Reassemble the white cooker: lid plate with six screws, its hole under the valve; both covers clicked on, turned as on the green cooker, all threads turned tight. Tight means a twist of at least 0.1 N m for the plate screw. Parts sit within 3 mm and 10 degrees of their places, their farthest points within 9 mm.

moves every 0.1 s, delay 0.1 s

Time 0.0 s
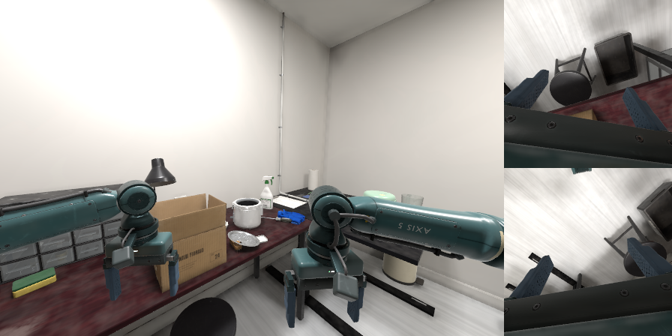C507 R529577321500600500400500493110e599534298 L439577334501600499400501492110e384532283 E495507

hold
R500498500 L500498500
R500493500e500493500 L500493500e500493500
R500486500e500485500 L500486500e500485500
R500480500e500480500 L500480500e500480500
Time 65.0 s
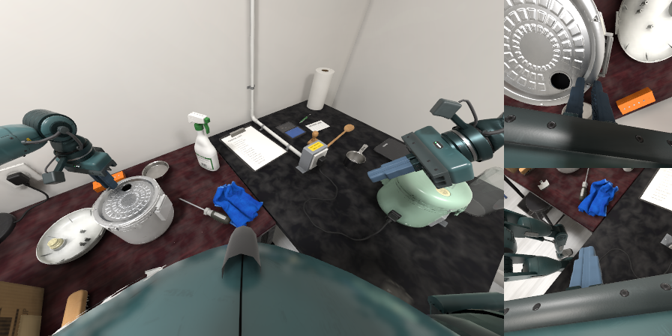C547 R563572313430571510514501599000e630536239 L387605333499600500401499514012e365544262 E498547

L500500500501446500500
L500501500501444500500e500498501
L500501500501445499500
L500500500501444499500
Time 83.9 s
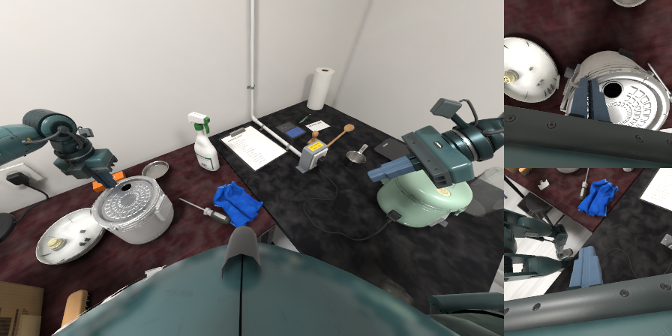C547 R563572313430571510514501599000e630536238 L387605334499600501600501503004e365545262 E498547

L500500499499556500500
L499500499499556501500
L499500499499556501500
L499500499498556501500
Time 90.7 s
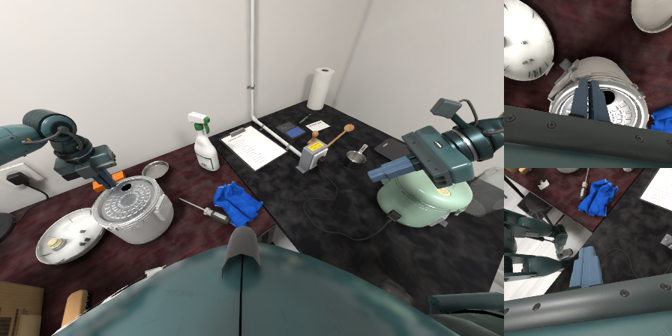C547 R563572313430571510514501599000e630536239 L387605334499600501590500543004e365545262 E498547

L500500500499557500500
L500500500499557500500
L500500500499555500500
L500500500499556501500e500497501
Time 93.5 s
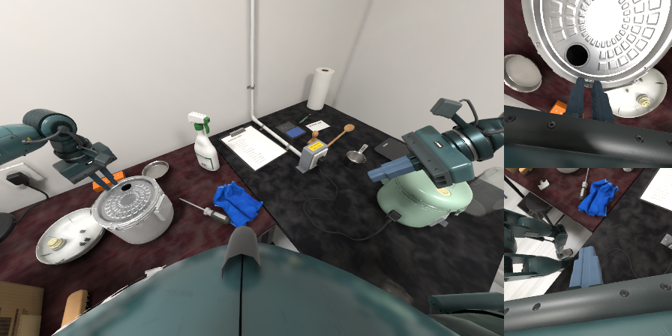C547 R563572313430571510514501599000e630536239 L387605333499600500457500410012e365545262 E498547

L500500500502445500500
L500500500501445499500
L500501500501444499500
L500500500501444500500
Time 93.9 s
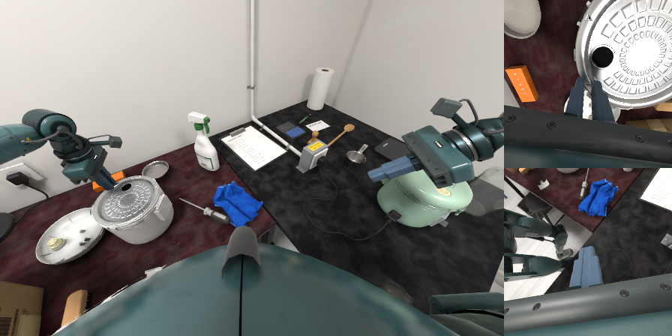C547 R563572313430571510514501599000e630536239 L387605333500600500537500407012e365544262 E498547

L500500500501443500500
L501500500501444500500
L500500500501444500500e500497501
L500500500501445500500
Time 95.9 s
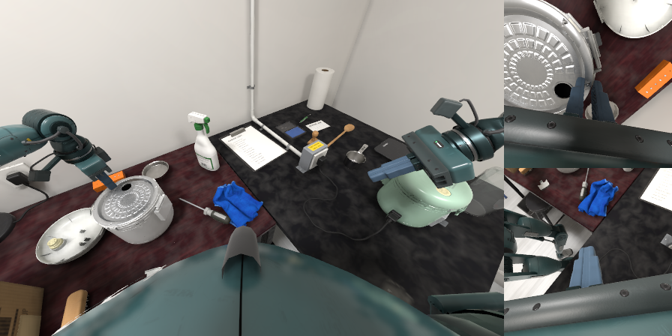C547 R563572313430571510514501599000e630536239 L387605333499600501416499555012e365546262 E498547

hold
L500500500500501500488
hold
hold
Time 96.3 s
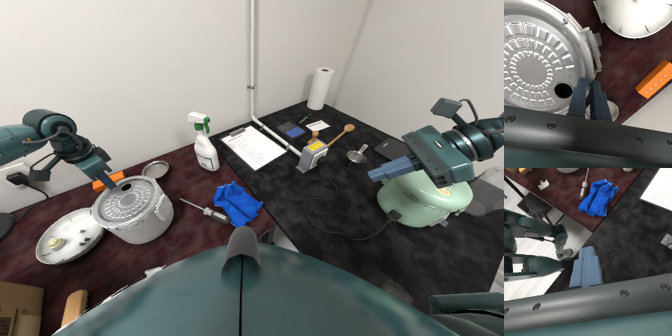C547 R563572313430571510514501599000e630536239 L387605333499600500417499555005e365546262 E498547

hold
L499500500500503500500
L499500500500523500500
L499500500499544500500
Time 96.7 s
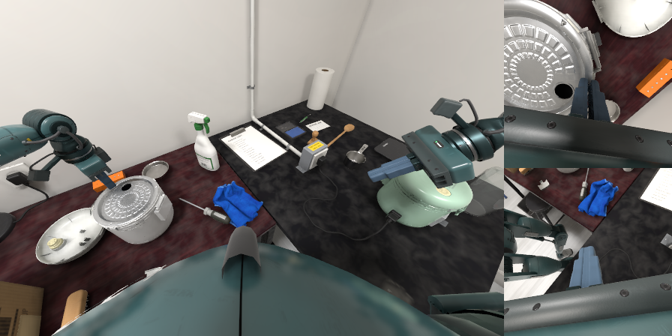C547 R563572313430571510514501599000e630536239 L387605333499600500420499560004e365546262 E498547

L500500500499554500500
L500500500499556501500e500497501
L500500500499555501500
L500500500499556500500
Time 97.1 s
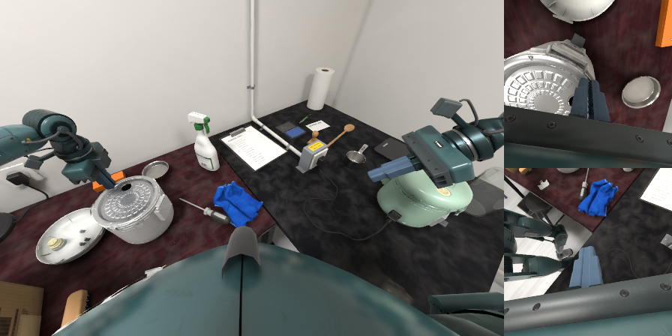C547 R563572313430571510514501599000e630536239 L387605333499600501486499599004e365545262 E498547

L500500500499557500500
L500500500499556500500
L500500499499556501500
L500500499499556501500
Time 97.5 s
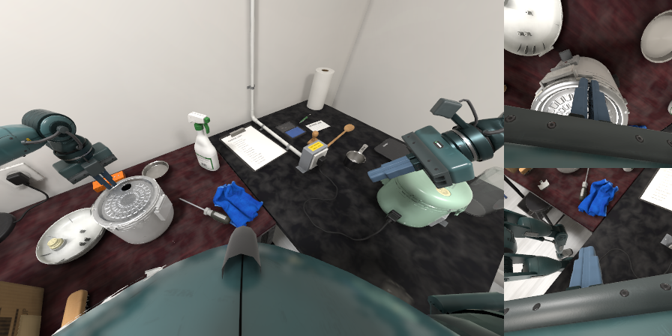C547 R563572313430571510514501599000e630536239 L387605334500600501565500576004e365545262 E498547

L500500499499556501500
L500500499499557501500e500495502
L499500499499557501500
L499500499499556501500
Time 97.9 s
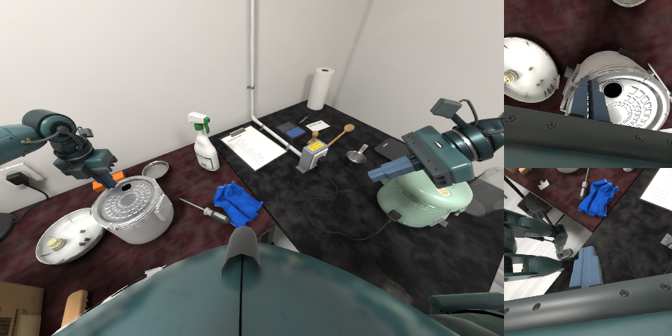C547 R563572313430571510514501599000e630536238 L387605334500600501600500503004e365544262 E498547

L499500499498556501500
L499500499498556501500
L499500499499557500500
L499500499499557501500
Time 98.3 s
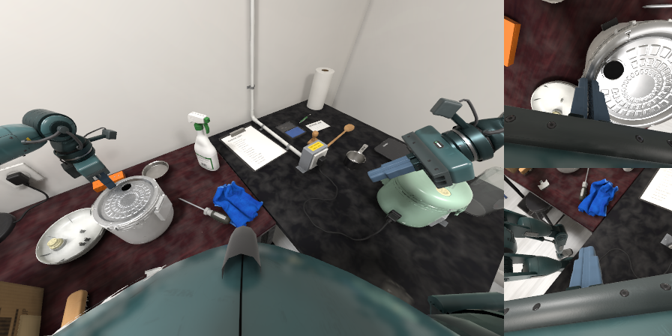C547 R563572313430571510514501599000e630536238 L387605333500600501569501428004e365544262 E498547

L499500499499556501500
L499500500499556501500
L499500500499556501500
L500500500499556501500
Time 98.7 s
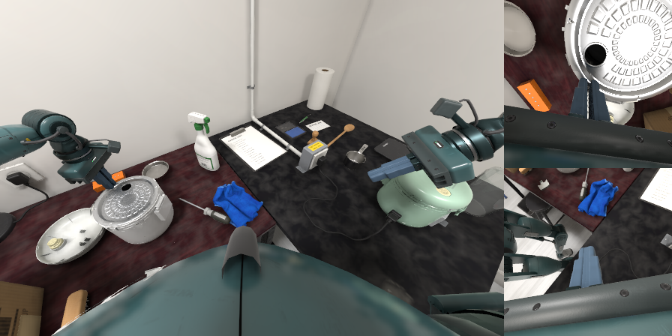C547 R563572313430571510514501599000e630536239 L387605333499600501492501400004e365544262 E498547

L500500500498555500500
L500500500498557500500
L500500499499557500500e500497501
L500500499499556500500
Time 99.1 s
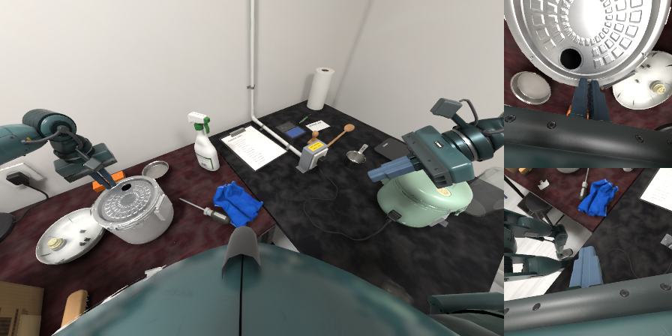C547 R563572313430571510514501599000e630536238 L387605334500600500420500439004e365545262 E498547

L500500499499556501500
L500500500499552501500
L500500500499532500500
L500500500500513500500
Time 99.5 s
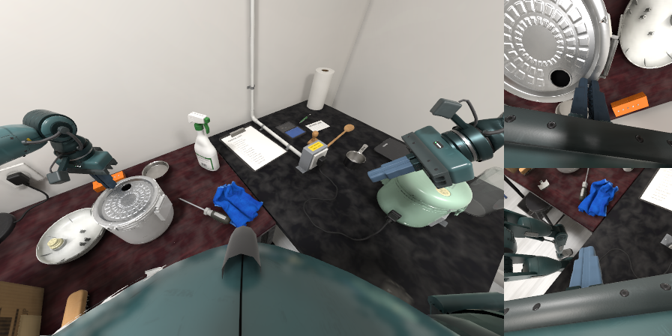C547 R563572313430571510514501599000e630536239 L387605333499600500401499511004e365544262 E498547

hold
L500500500500500500500
L500500500500500500510
L500500500500500500509
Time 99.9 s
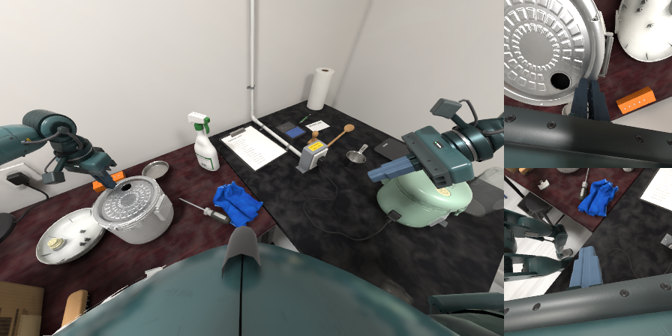C547 R563572313430571510514501599000e630536239 L387605333499600500401499516004e365544262 E498547

hold
hold
L500499500500496500500
L500499500500478500500
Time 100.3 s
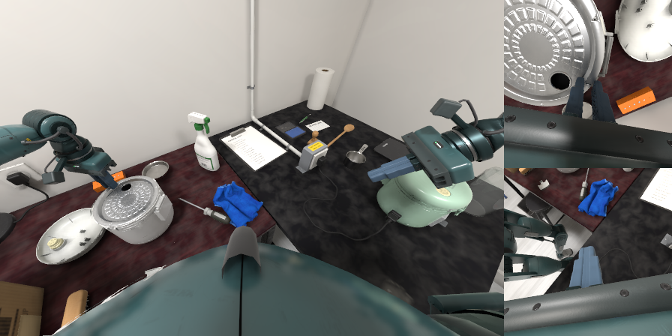C547 R563572313430571510514501599000e630536239 L387605333499600500401499516013e365544262 E498547

L500498500501458500500
L500498500501448500500
L500498500501446500500e500498501
L500498500501445500500
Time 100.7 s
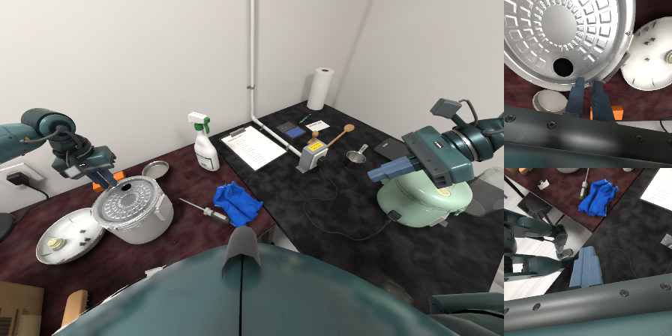C547 R563572313430571510514501599000e630536239 L387604333499600500410499456013e365544262 E498547

L500498500501446500500
L500498500501446499500
L500498500501447499500
L500498500501446500500
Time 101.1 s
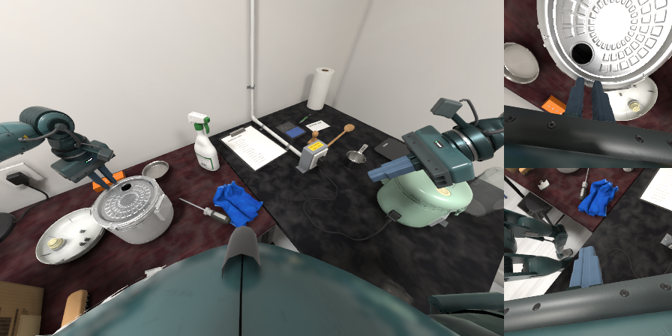C547 R563572313430571510514501599000e630536239 L387603333500600500470500405013e365544262 E498547

L500498500501446500500
L500498500501446500500e500497501
L500498500501446500500
L500498500501447500500
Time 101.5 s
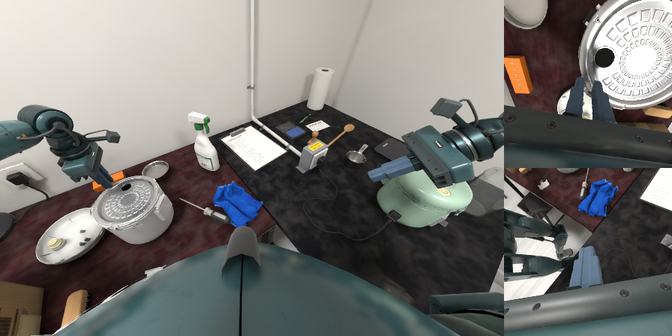C547 R563572313430571510514501599000e630536239 L387603333499600500549500413013e365544262 E498547

L499497500501449500500
L498490502503461499500
L495483504504474498500
L491486507505481499500
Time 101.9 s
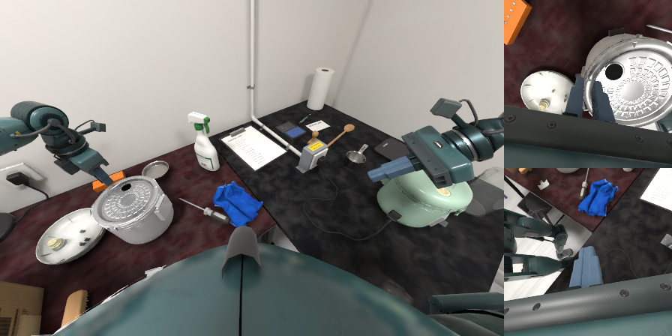C547 R563572313430571510514501599000e630536238 L387600334500600502592501460013e365543261 E498547

L486494510505482499500
L483500512504482499500
L481502513504483500500
L481504513505483500500
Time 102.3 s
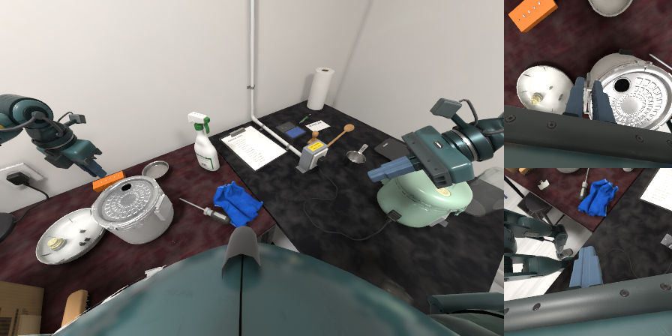C547 R563572313430571510514501599000e630536239 L380597339500600509599501487013e364543260 E498547

L480505513505482500500
L479507513505482500500
L479508514505483501500
L480509513505483503500
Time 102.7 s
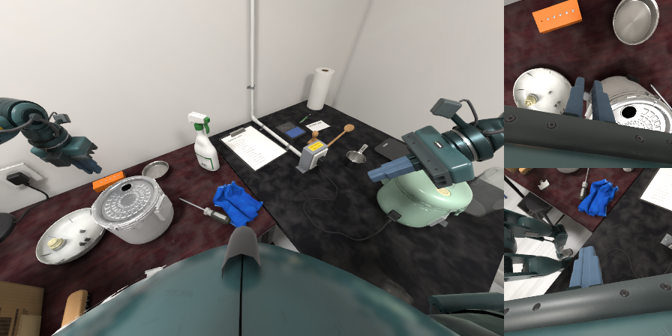C547 R563572313430571510514501599000e630536239 L372600345497599516599501514013e365544261 E498547

L480511512504482503500
L481512512504483503500
L480513512504483503500e503500508
L481513511504483504500e504503511
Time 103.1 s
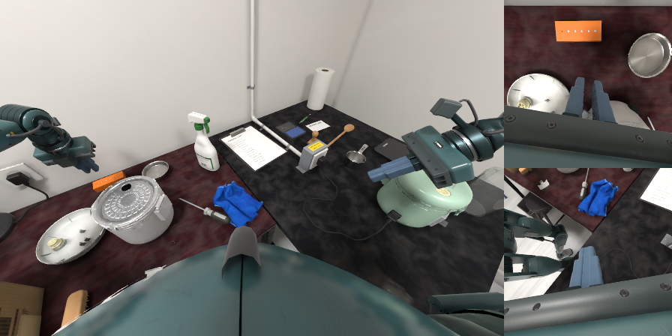C547 R563572313430571510514501599000e630536239 L363605350488597520592503539013e366546264 E498547

L481512512504482504500e505504509
L481513511504482503500e506506511
L480513511505483503500
L481514511504483504500
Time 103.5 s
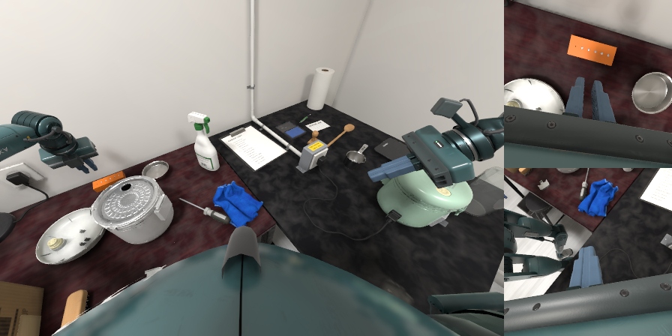C547 R563572313430571510514501599000e630536239 L354610355479596521578504563013e368547269 E498547

L481513511504482504500
L481513510504482503500
L482513509504483503500
L484513509504483504500
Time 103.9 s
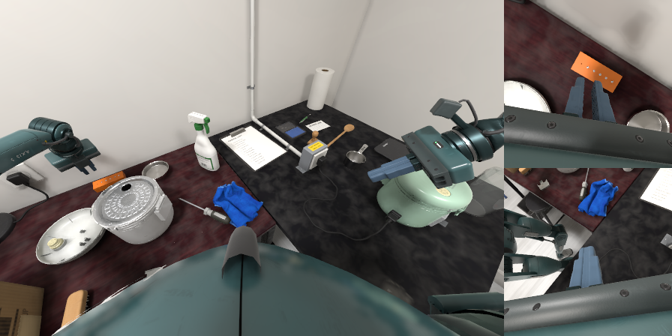C547 R563572313430571510514501599000e630536239 L346616360469593519558503582013e372551276 E498547

L486514508504484504500
L488519507503488502500
L489524505502494501500
L494529503501498501500
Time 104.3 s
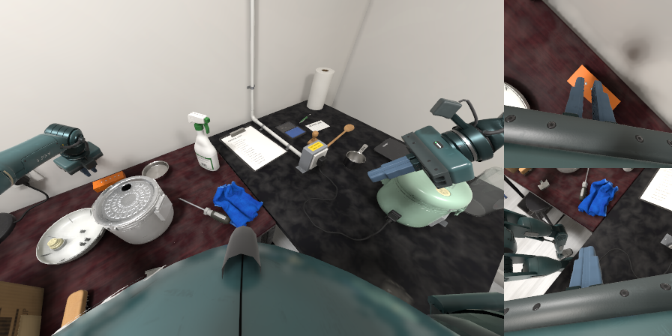C547 R563572313430571510514501599000e630536239 L340624364462591516539500592013e378555283 E498547

L498529501
L500518500
L500506500
hold
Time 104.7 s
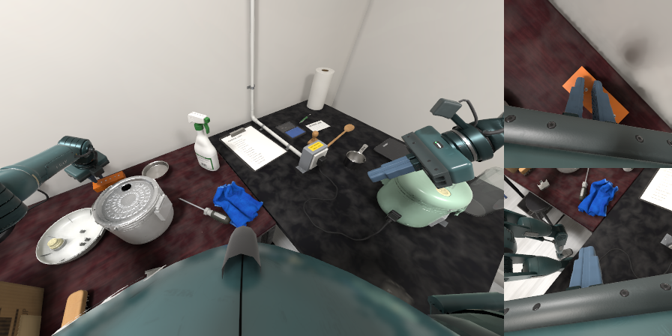C547 R563572313430571510514501599000e630536238 L339633364461591516539500592013e384560288 E498547

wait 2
L500501500
L501503500
L501505500
L501505500
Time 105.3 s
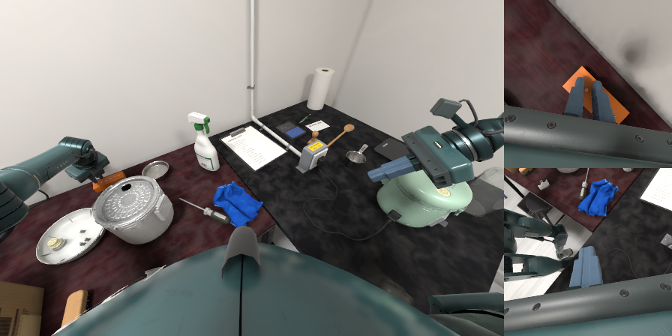C547 R563572313430571510514501599000e630536239 L339634364461591516539500592013e384561288 E498547

L501504500
L500503500
L500503500
L500503500
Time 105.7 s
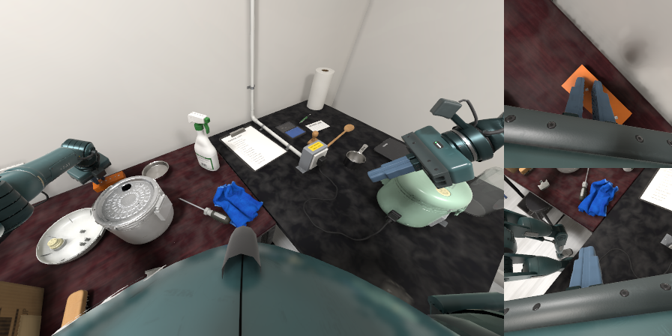C547 R563572313430571510514501599000e630536239 L339636364461591516539500592013e385562288 E498547

L500503500
L500500500
hold
hold
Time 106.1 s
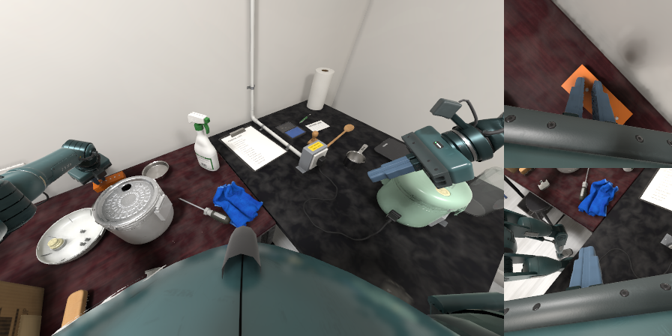C547 R563572313430571510514501599000e630536239 L339636364461591516539500592013e386562289 E498547

hold
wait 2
L499500501500500500497
hold
L499500500500500500497
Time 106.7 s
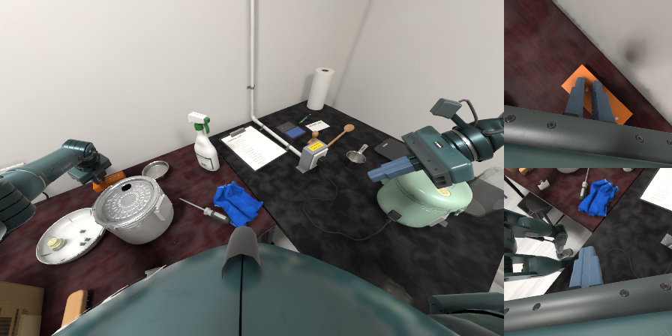C547 R563572313430571510514501599000e630536239 L339636364461591516539500592010e386562289 E498547

hold
L500500500500500500497
hold
hold
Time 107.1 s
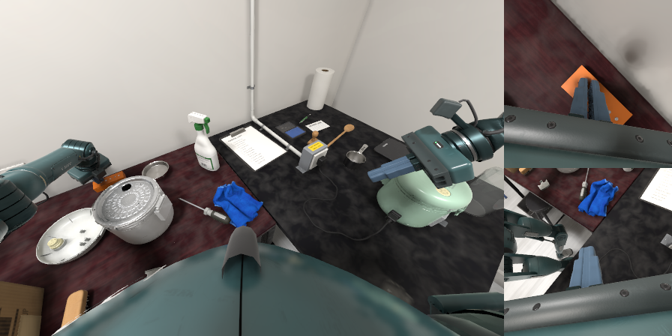C547 R563572313430571510514501599000e630536239 L339636364461591516539500592004e386562289 E498547

L500500500500500500507
hold
hold
L500498500
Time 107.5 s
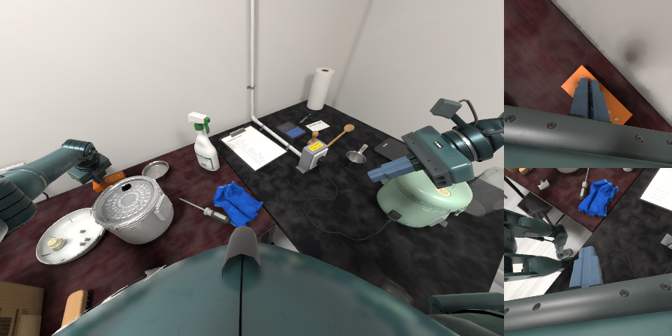C547 R563572313430571510514501599000e630536239 L339636364461591516539500592004e386562289 E498547

L500496500
L499494500
L500493500
L500492500
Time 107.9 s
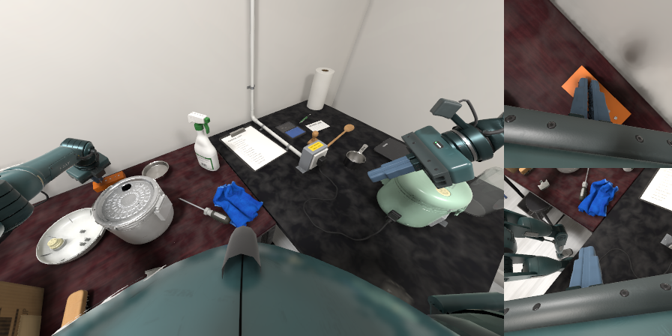C547 R563572313430571510514501599000e630536239 L339635364461591516539500592004e385561288 E498547

L500490500
L500487500
L502484500
L515478496
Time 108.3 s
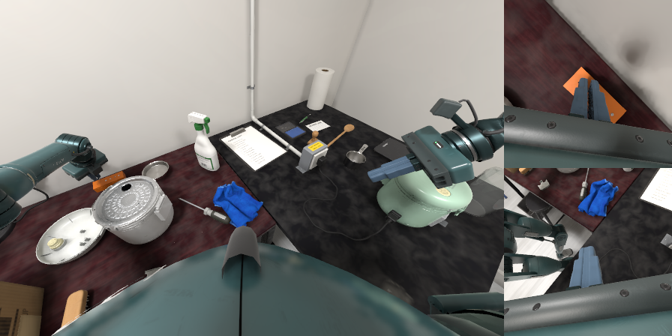C547 R563572313430571510514501599000e630536239 L339630364461591516539500592004e383559287 E498547

L528472491
L534470489
L536470489
L537470489
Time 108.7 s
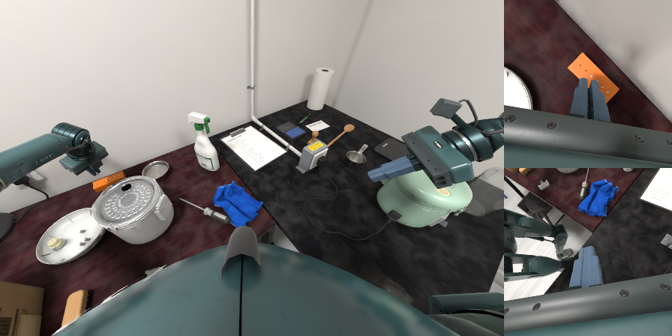C547 R563572313430571510514501599000e630536239 L349619361461590516539500592004e375553279 E498547

L537469489500499499500
L537469489
L537471488
L540475488
